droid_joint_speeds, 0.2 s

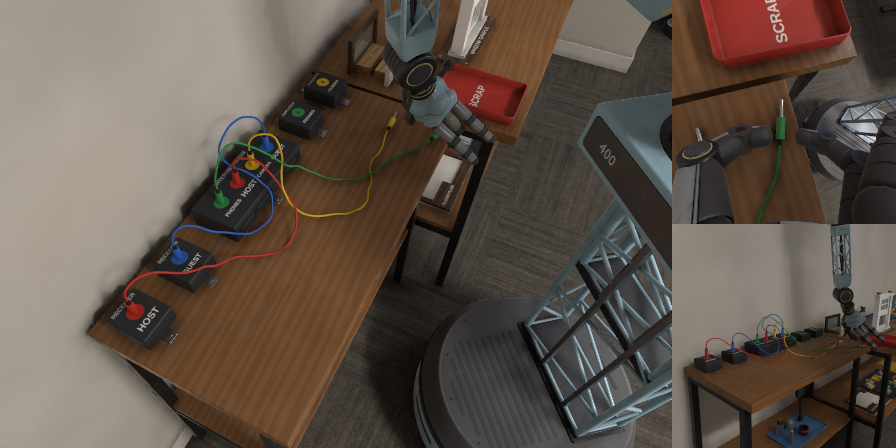R joints 43 59 -15 120 -62 18 -114, 219 -480 39, -43 -21 -88, -54 84 7, 26, tips 0 -26 158, 30 125 157, 0 24 160, -30 124 157. Torso joints 689. Base. Camera 641 334 856, -12 -58 -81, -98 20 0

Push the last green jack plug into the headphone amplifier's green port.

[-0.03, 0.13, -0.02, -0.07, -0.02, -0.05, 0.07, 0.89, 0.000, 0.034, 0.000, 0.000, 0.000, 0.000, 0.000, -0.024, 0.001, 0.000, 0.000, 0.000, 0.000, 0.000, 0.000, 0.00]
